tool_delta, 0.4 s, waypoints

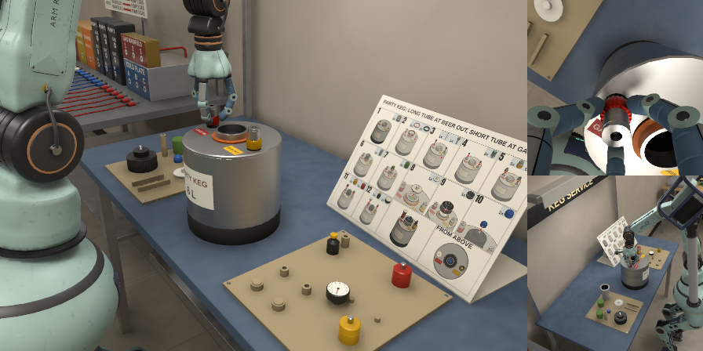R -116 327 997, 0 100 0, 71 0 -71, 27, tips 0 -21 147, 19 10 147, -19 12 147. Base. Camera 556, 0 43 90, 100 -1 0

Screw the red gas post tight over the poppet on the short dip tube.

R501500500500500608484t500507499i487494495m509489496
